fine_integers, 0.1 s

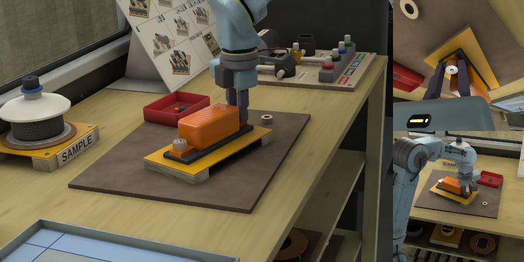R 502 -184 924, 0 0 -100, -80 61 0, 27. Camera 96 807 1331, 42 -83 -38, -90 -43 -6
50224,-18438,92390,-13932,28132,-23,2690

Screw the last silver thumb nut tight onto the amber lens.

50076,-18504,92484,-16009,26940,-127,2690
